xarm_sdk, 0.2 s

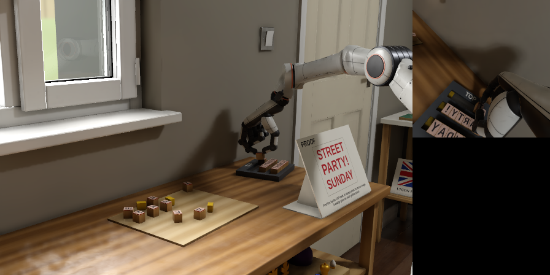R 708 -408 801, -15 3 -99, 99 -3 -15, 7, tips 25 47 155, 25 86 157, 9 64 89, -15 60 80, -31 60 72. Base. Camera 179 1162 1218, 42 -88 -21, -90 -43 1
arm.set_servo_cartesian([708.1, -408.1, 801.3, -171.5, -1.5, 88.1])
arm.set_gripper_position(41)
arm.move_thumb(25.1, 46.7, 154.8)
arm.move_index(25.2, 85.6, 157.0)
arm.move_middle(9.3, 63.6, 89.5)
arm.move_ring(-14.6, 60.1, 79.8)
arm.move_little(-31.1, 59.6, 72.3)
base.move(0.0, 0.0, 0.0)

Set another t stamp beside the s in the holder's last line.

arm.set_servo_cartesian([706.1, -408.3, 793.6, -171.6, -1.6, 88.2])
arm.set_gripper_position(0)
arm.move_thumb(25.4, 59.3, 149.5)
arm.move_index(27.4, 73.7, 151.0)
arm.move_middle(9.3, 63.6, 89.4)
arm.move_ring(-14.8, 60.5, 79.6)
arm.move_little(-30.5, 59.5, 72.1)
base.move(0.0, -0.1, 0.0)
